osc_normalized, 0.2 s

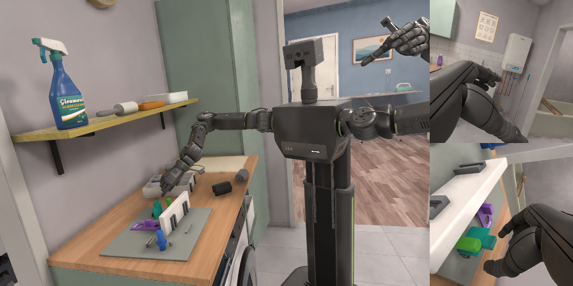R 560 -388 108, 23 -58 -78, 93 38 0, 25, tips 12 13 105, 13 65 106, 5 36 62, -8 34 55, -18 33 50. L 412 329 543, 74 -54 -40, -67 -66 -34, 81, tips 13 10 103, 18 -89 104, 3 -89 105, -11 -90 102, -24 -88 86. Base. Camera 1039 483 521, -65 -72 -23, -72 69 -12

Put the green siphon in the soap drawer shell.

[-0.004, -0.001, -0.099, -0.006, -0.003, 0.000, 0.55, 0.000, 0.012, 0.000, 0.000, -0.022, 0.000, 0.000, 0.000, 0.000, 0.000, 0.000, 0.000, 0.000, 0.000, 0.000, 0.000, 0.000, 0.000, 0.000, 0.000, 0.000, -1.00, 0.000, 0.000, 0.000, 0.000, 0.000, 0.000, 0.000, 0.000, 0.000, 0.000, 0.000, 0.000, 0.000, 0.000, 0.000, 0.000, 0.000, 0.000]
